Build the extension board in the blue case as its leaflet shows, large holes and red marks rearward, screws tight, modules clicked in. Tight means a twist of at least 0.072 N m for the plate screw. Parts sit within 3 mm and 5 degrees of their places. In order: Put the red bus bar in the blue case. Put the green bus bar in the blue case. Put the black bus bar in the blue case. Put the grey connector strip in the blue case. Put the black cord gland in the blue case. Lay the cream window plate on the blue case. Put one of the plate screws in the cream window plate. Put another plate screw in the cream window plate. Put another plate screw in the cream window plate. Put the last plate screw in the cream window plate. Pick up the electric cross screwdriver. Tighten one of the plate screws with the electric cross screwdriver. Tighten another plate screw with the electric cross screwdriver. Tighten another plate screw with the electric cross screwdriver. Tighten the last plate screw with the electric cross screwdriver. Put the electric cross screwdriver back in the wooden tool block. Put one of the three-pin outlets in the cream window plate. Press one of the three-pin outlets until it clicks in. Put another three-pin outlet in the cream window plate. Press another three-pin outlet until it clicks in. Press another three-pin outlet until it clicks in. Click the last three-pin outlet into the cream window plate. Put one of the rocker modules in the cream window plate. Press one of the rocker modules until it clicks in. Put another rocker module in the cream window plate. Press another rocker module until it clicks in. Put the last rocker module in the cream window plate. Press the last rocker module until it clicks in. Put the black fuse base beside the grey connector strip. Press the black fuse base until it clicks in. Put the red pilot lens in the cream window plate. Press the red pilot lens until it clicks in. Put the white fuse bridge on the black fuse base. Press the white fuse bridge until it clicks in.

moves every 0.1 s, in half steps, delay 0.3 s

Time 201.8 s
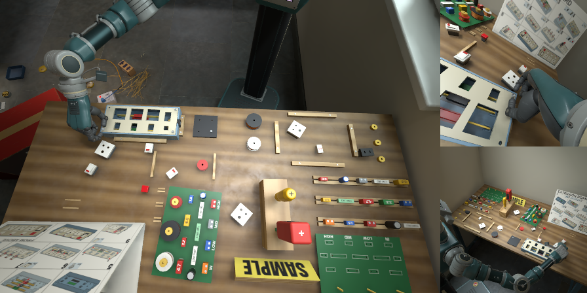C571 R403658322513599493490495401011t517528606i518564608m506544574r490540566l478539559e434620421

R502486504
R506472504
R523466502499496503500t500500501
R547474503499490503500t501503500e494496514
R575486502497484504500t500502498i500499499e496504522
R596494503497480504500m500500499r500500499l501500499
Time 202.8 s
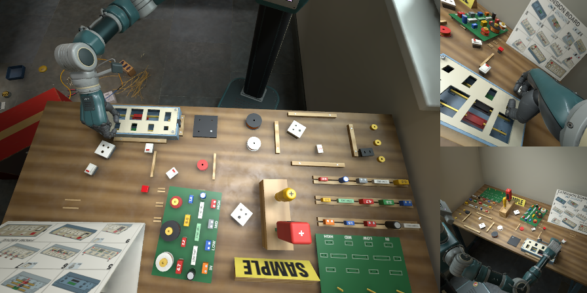C571 R422653322511599494506493400011t517528606i518563607m506544573r490540565l479539559e433621427

R629500501498472505500r500501499
R629502501497472504500
R629504501497472504500t500502500i500501500m500500502r500500502l500500501
R629508501497472504500r500500502
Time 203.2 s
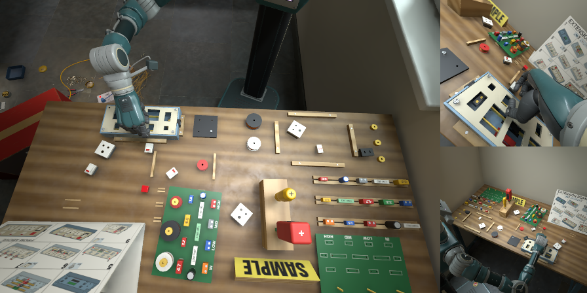C571 R452653323507600494528492404010t517529606i518563607m506544572r490540564l479540558e435625428

R629510501500472504500
R623514502500472504500l500500501
R602512502497476504500
R580514502499482503500
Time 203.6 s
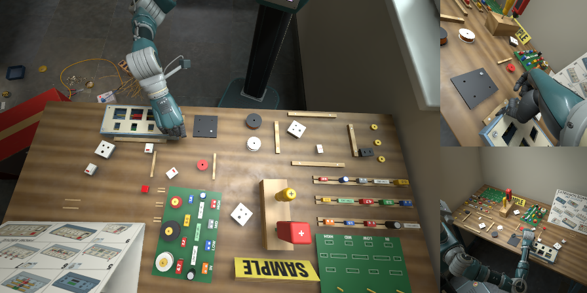C571 R475655323506600494545492411008t517530606i518564607m506544574r490540566l478539559e439630422

R550522501499490503500
R528528501
R512520501500498500500
hold
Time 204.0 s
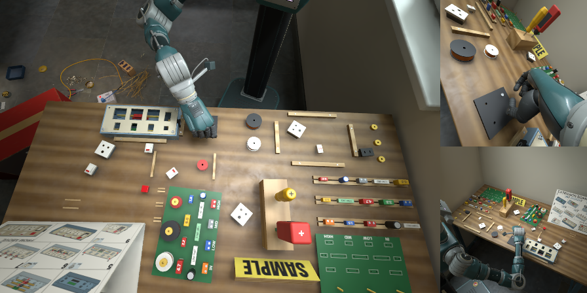C571 R493660323504600494557493418008t517531606i518564607m506544574r490541566l478539560e444634416

hold
hold
hold
R501500502
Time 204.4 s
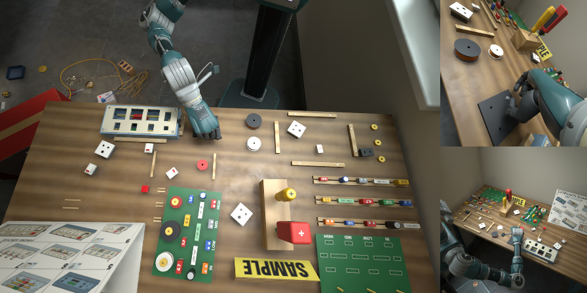C571 R493662323504600494558493419008t517531606i518564607m506544574r490541566l478539560e445635416

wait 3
R503510505e495498507
R505520509
R505524509
R505520504
R503512501
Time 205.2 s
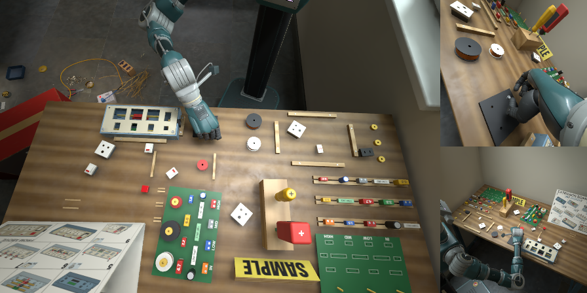C571 R493664324504600494557493418008t517531606i518564607m506544574r490541566l478539560e444635418

hold
hold
Rt500502500i500498500
Rt500504500i500496500
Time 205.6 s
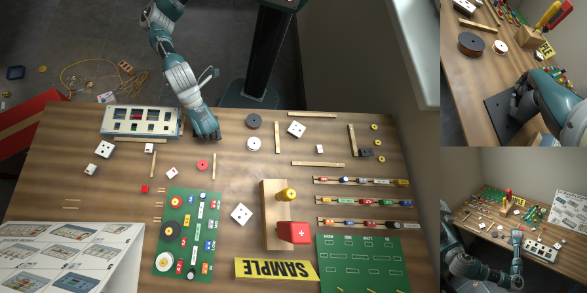C571 R494667324504600494558493419008t517531606i518564607m506544574r490541566l478539560e445636419

hold
Rt500503500i500496500
Ri500496500
Rt500502500i500496500
Ri500496500
Rt500499500i500500501
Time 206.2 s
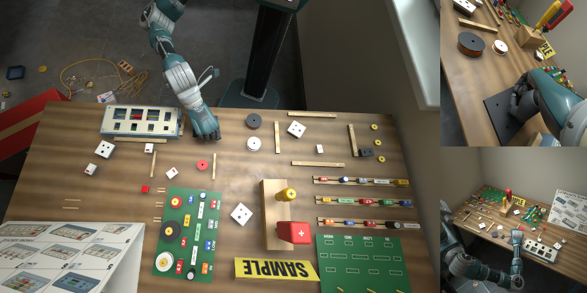C571 R494667324504600494558493419001t517535606i518559607m506544574r490541566l478539560e445636419

Rt500498500i500500499m500500499r500500499l501500499
Rt500500499i500499499r500500498
Rt500501500m500500498
Rl500500499
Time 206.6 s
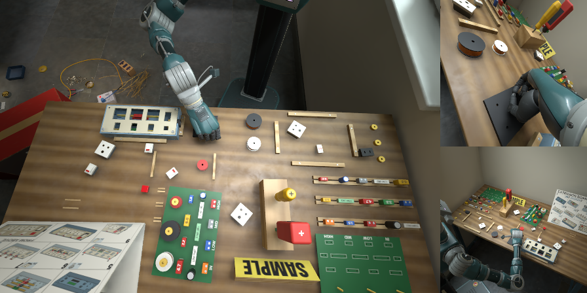C571 R494667324504600494558493419001t517534606i518557608m506544574r490541566l479539559e445636419

Rr500500499
Ri500499500
R501492502
R501482502
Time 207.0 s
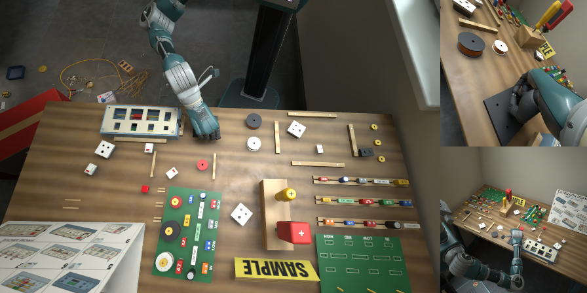C571 R494667324504600494558493419000t517535606i519557607m507544572r490540564l479540558e445636419

R503472501
R503462501
R503446501
R498436501499502498500
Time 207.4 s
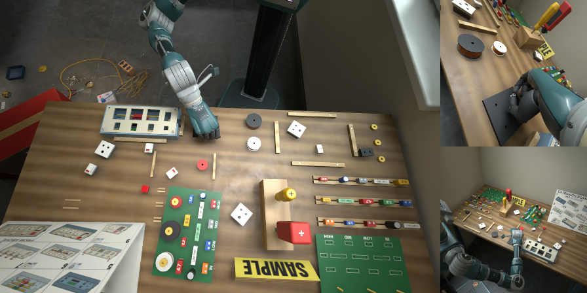C571 R493663324504600494558493419000t517535606i519557608m507544572r490540564l479539558e444635418

R480446506500506500500
R459464512500510500500
R430482516500518500500
R410494522500524500500
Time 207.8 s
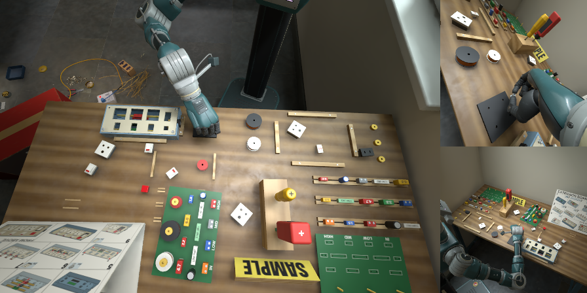C571 R491652325504600494555493417000t517535606i519557608m507544572r490540564l479539558e442631416

R392498526500528500500
R384500528501528502500
R379500526501530502500
R379500526500530500500
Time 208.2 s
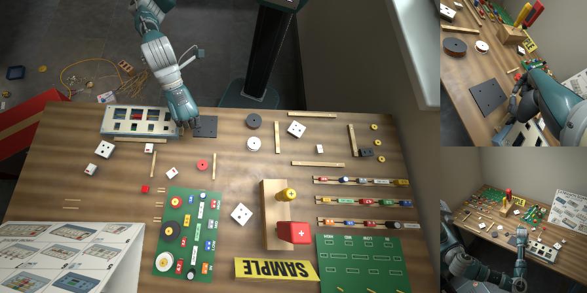C571 R474650328504600493542492410000t517535606i519557608m507544572r490540564l479539558e436627427

R380500528500530500500
R380500528501532502500
R380498528501532502500
R380498528500530500500
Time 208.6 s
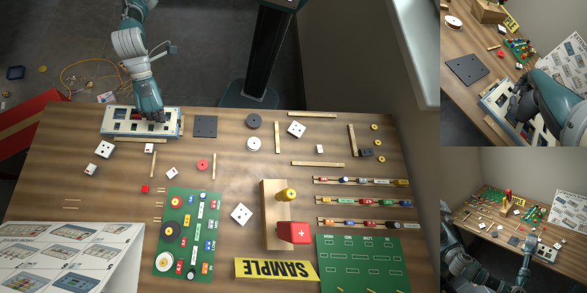C571 R448650334502600493522493403000t517535606i519557608m507544572r490540564l479539558e432622440

R382500529500530500500
R386498527501530502500
R402498523499526503500
R424500519498520501500
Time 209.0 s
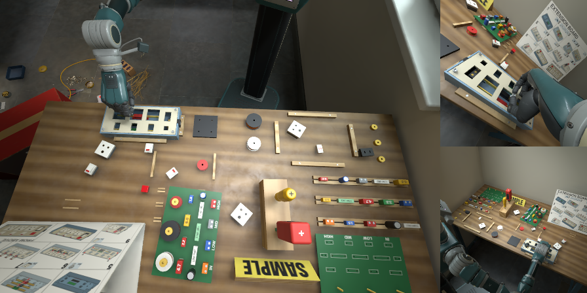C571 R422650340501600493499493400000t517535606i519557608m507544572r490540564l479539558e429617447

R451510514500514500500
R475514508501508502500
R493512504
hold
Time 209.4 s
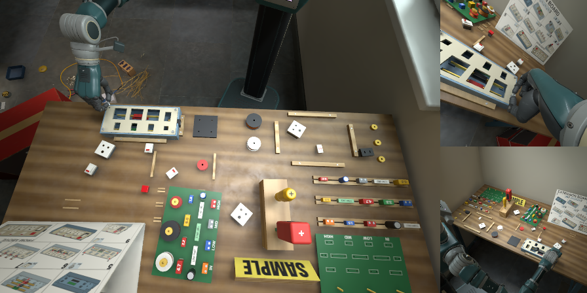C571 R405651344500600493484493402000t517535606i519557608m507544572r490540564l479539558e429615449

hold
hold
hold
hold
hold
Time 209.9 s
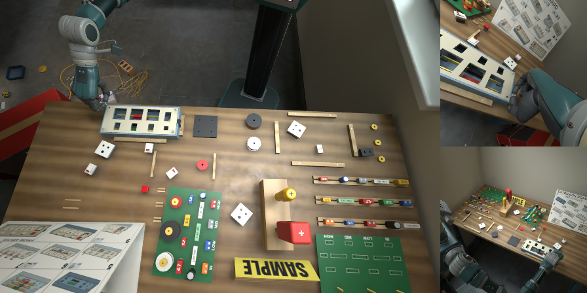C571 R403653344499600493483493402000t517535606i519557608m507544572r490540564l479539558e429615450

hold
R506508499505500502500
R511518499509500504500
R508516498508500503500
R502510499
R499504498
R499504498
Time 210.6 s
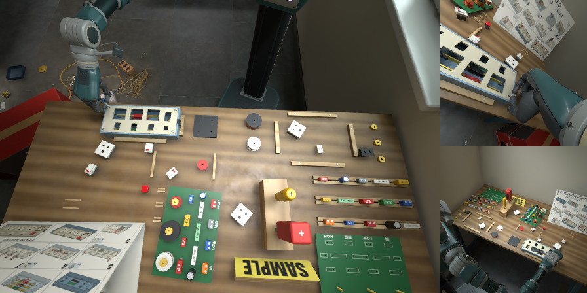C571 R404656344497600498483497401000t517535606i519557608m507544572r490540564l479539558e429616448

R501502497
R503502501
hold
hold
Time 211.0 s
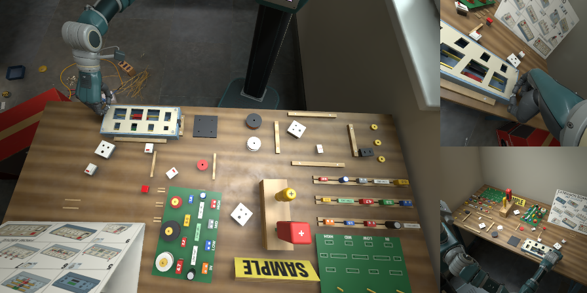C571 R403657343497600498483498401000t517535606i519557608m507544572r490540564l479539558e429617447

R503498501
hold
R503500501
R503504501
R503508501
R503506501
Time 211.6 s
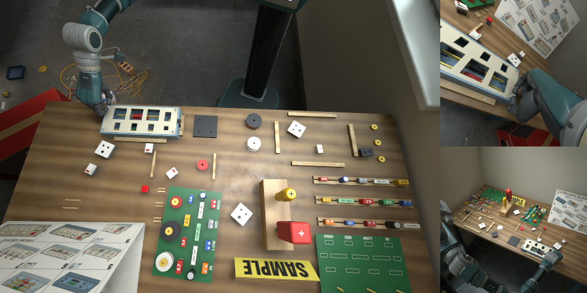C571 R404657343497600498483497401000t517535606i519557608m507544572r490540564l479539558e430617447

R503502501
hold
hold
hold
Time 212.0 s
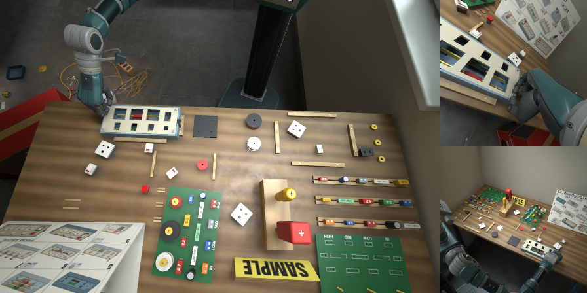C571 R404658343497600498483497401000t517535607i519556608m507544572r490540564l479539558e430618447

Rt500500501
Rt500499500i500501500
Rt500498500i500502500
Rt500497500i500503500
Rt500496500i499504500
Rt500495502
Rt500495501
Ri500501500
Rt500497500
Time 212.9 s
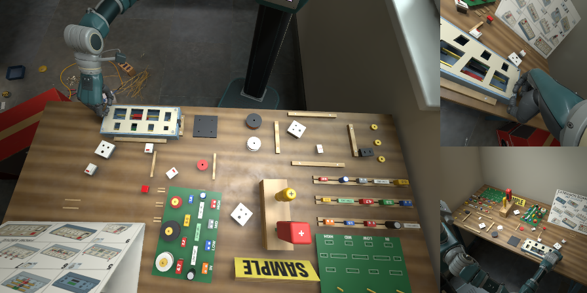C571 R404659343497600498483497401006t517531606i518560608m507544572r490540564l479539558e430618447

hold
Rt500499500
hold
hold
R503482501t500501500
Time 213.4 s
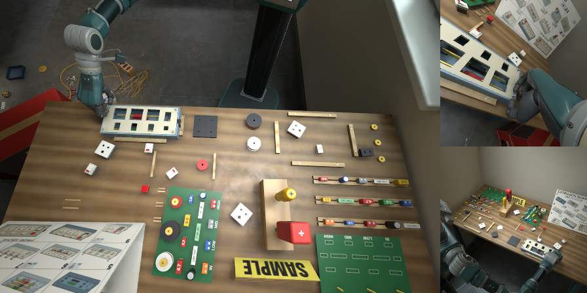C571 R404659343497600498483497401010t517528606i518561608m507544572r490540564l479539558e430618447

R503466501e494484501
R503460501t500502500i499502500m500500501r500500501l500500501
R503464501t500502500
R503464501i500501500m500500502r500500502
R503464501
R503476501l500500501
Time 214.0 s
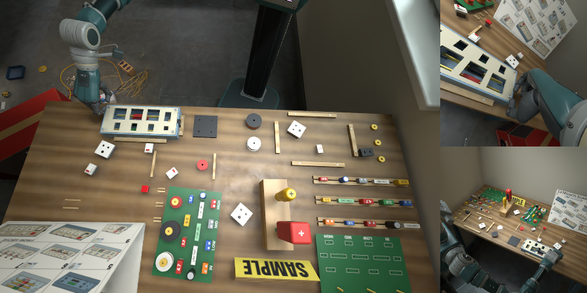C571 R404653343497600498483498401009t517529607i518562608m507544572r490540564l479539558e429615447

hold
hold
hold
Rt501497504i499505506m499500504
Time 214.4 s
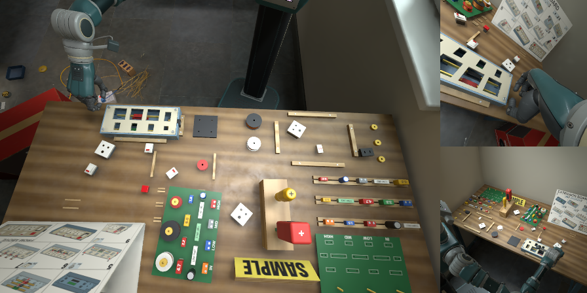C571 R404647343497600498483497401008t517531607i518563608m507544574r490540566l478539559e428613446

Rt501486514i499517515m499503521
Rt502470518i501531517m498525543
Rt500466513i505536510m498549546
Rt497472503i505522502m500558529
Rt496485498i505509500m502536509
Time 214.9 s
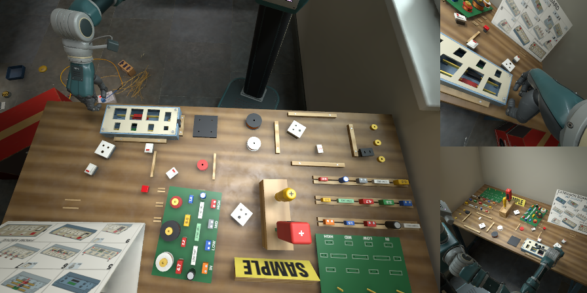C571 R403647343497600498483497401021t518523616i517574619m506544587r490540566l478539560e428613446

Rt497493498i503504499m502520500
hold
hold
B501501502
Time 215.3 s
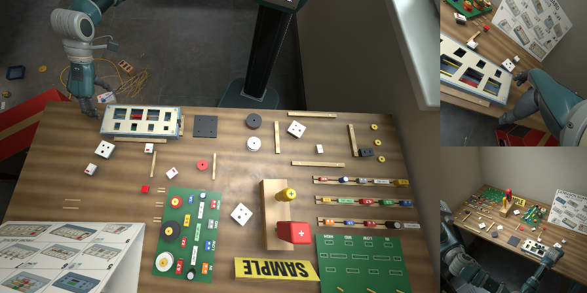C571 R404647343497600498483498401096t516490624i522603625m505600626r490540566l478539560e428613446

B508504509
B518509521
B530516535
B540522547
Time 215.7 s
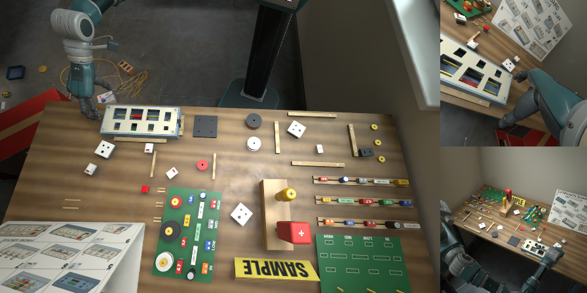C571 R404647342497600498484497401096t515488623i524606624m506606626r490540566l478539560e428613444

B547527555
B550529559
B549529559
B546527556
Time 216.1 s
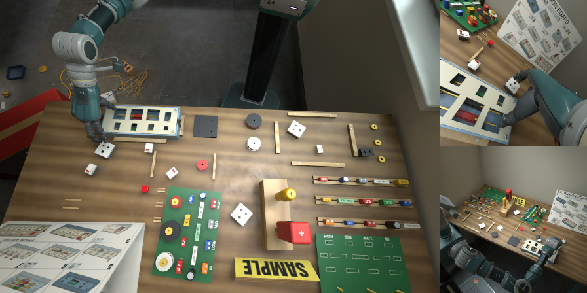C571 R417647312497600497494497400096t515488623i524606624m506606626r490540566l478539560e431614411

B541524550
B534519540
B524513528
B512506515
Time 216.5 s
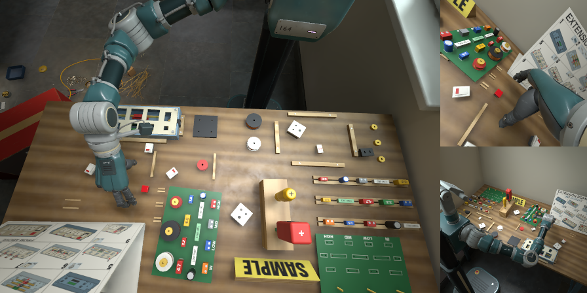C571 R445648268498600497511498401096t515488623i524606624m506606626r490540566l478539560e441613370

hold
hold
hold
hold
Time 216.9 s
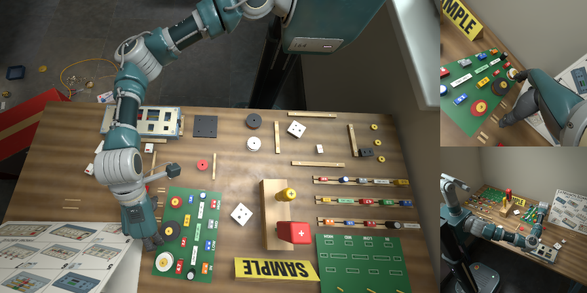C571 R459648250498600497518498402096t515488623i524606624m506606626r490540566l478539560e446613356

hold
hold
hold
hold
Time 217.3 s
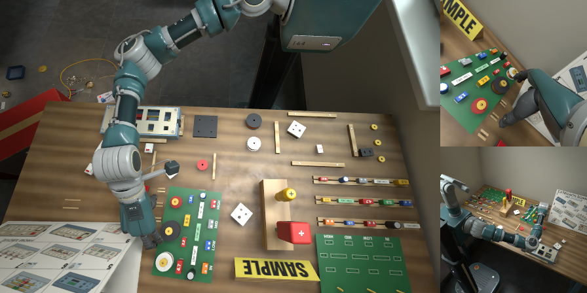C571 R458647251498600497518498402096t515488623i524606624m506606626r490540566l478539560e446613356

hold
hold
hold
hold
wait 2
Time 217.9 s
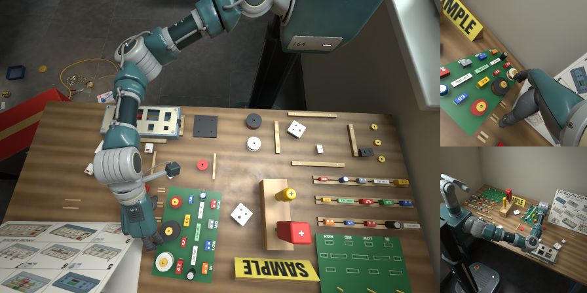C571 R458647251498600497518497402096t515488623i524606624m506606626r490540566l478539560e446613356

R512482501500496500500t500508501i500492501m500496499
R525464501500490500500t500514501i500486501m500491499
R542438499500482500500t500515501i500485501m500488500
R555420499501474502500t500513500i500488500m500487500
R566406497501468502500t500506500i500494500m500487500
R575402497502464499500t500504500i500498500m500499500
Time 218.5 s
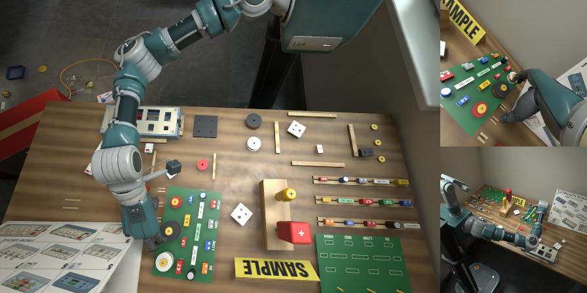C571 R462641251498600497525498403080t515500624i524593625m506598625r490540566l478539560e446612354

R586406496502460499500t500504500i500498500m501500500r500500499l501500499
R595414496503454501500t500502500i500499500m500499500r499500500l501500500
R603426494503450501500t500502500r500500499l501500499
R609436493502448499500i500499500m500497500r500500499l500500499
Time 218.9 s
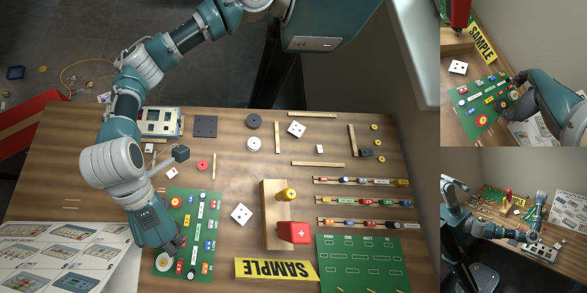C571 R477621250498600497548498413066t515508624i524587625m506590625r490540566l478539559e450609343

R614448495502446499500t500499500m500498500r500500501l500499500
R619456495502444499500t500499500m500498500r500500501
R622462496502442499500l500500501
R623466495502440499500
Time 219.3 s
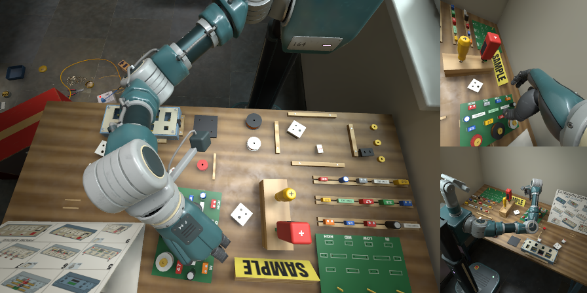C571 R499608248499600498577500437062t515509624i524585625m506587625r490540565l479539559e460604326

R622476496500442500500
R617486496500444500500
R600496498500452500500
R578502498502462499500
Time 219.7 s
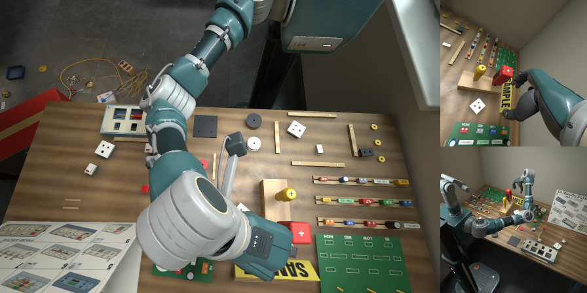C571 R524601247500600499597500475062t515508624i524585625m506585625r490540566l478539560e477599311

R547514500500478500500
R525524501500488500500
R510518502
hold
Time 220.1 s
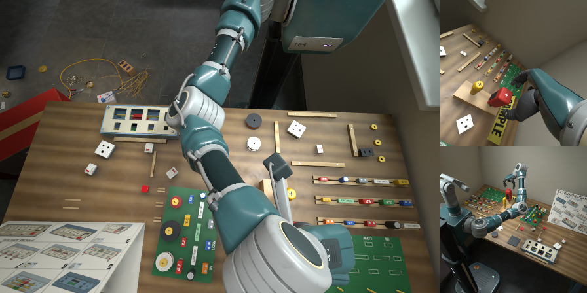C571 R541602246500600500600500502062t515508624i524585625m506585625r490540566l478539560e490596304

R502500504
R502500504
hold
hold
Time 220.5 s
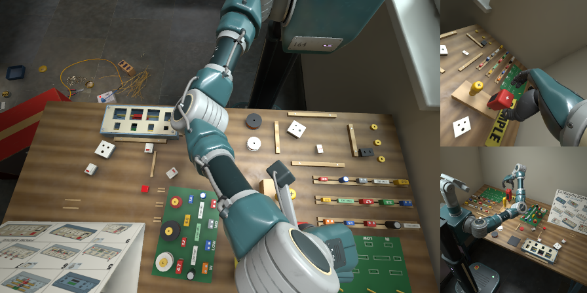C571 R542604246500600500600500504062t515508624i524585625m506585625r490540566l478539560e490598304

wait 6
R504512503500506500500
R503526501500510500500e485516510
R501540502500508500500
R501546502
R503544501
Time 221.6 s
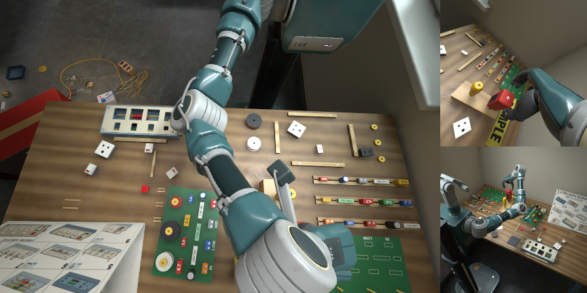C571 R542607246500600500600500501062t515508624i524585625m506585625r490540566l478539560e489600305

R503534501
R504518503
hold
hold
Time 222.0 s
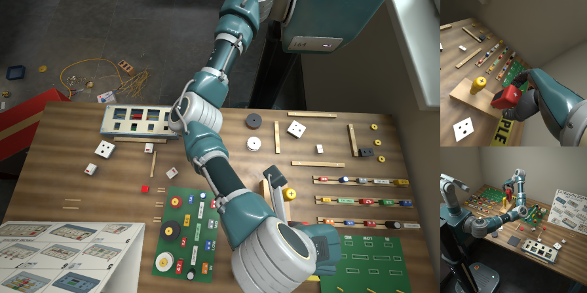C571 R542616245500600500600500499062t515508624i524585625m506585625r490540566l478539560e487605307

Rt500503500i500497500m500497500
Rt500505500i500495500m500495500
Rt500505500i500495500
Rt500505500i500495500m500495500
Rt500504500i500495500m500495500
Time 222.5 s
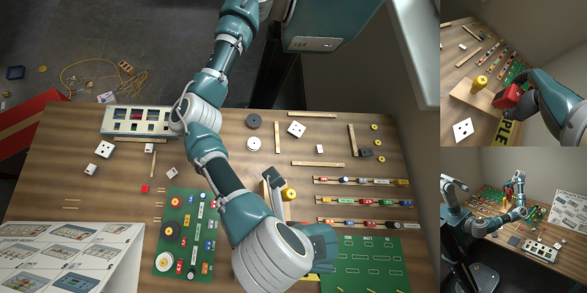C571 R542617245500600500600500499057t515510624i524583625m506583625r490540566l478539560e487605307

Rt500504500i500495500m500495500
Rt500504500i500495500m500495500
Rt500504500i500495500m500495500
Rt500504500i500495500m500495500
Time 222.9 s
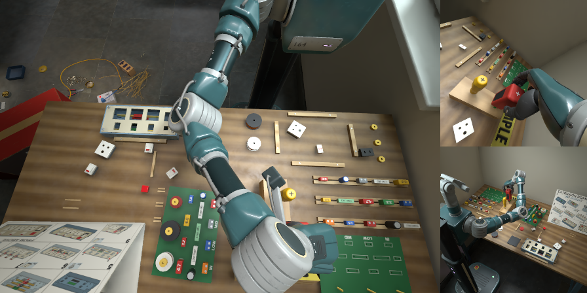C571 R542617245500600500600500499046t515516624i524576625m506577625r490540566l478539560e487605307

Rt499500500i500495500m500495500
Rt500506499i500497499m500498499
Rt502523495i499491498m500492497r500500497l501500498
R501500502t504538488i498485496m500486494
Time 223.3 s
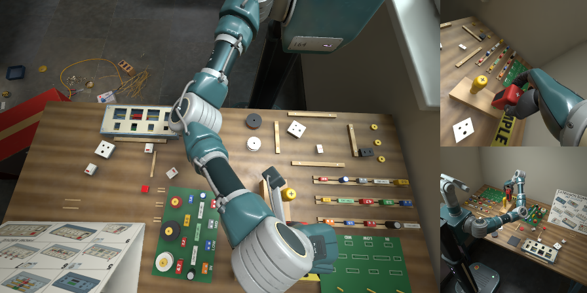C571 R542617245500600500600500499040t515517625i524572625m506572625r490540566l478539560e487605307

Rt504540485i498481494m499482493r500500497l501500497
Rt504540485i498479494m499480493r500500497l501500497
Rr500500497
Rr500500497l500500498
